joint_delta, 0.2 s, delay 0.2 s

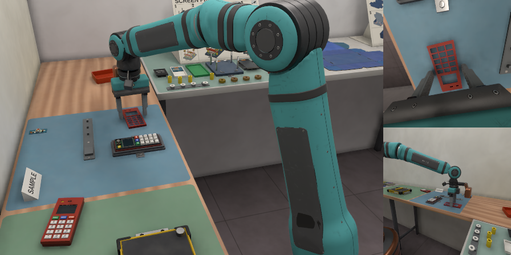R joints 37 15 95 0 71 22, 644 -437 840, 0 0 -100, 86 51 0, 68. Camera 267 543 1372, 16 -86 -49, -98 -18 0

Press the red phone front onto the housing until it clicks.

R500501506500492500500
